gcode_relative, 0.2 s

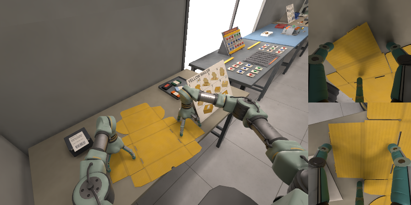R 544 -344 23, -12 2 -99, 64 76 -6, 142, tips 0 -82 147, 71 41 147, -71 41 147. L 631 85 21, -11 2 -99, 98 -17 -12, 137, tips 0 78 146, 66 -38 147, -66 -38 147. Base. Camera 194 145 703, 63 -45 -64, -62 -78 -6

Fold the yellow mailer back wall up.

T1 G91 G1 X-8.8 Y15.2 Z0.1 A0.0 B0.1 C0.7 S142.1
T2 G91 G1 X-16.5 Y6.2 Z-0.1 A-0.1 B-0.1 C4.4 S135.7
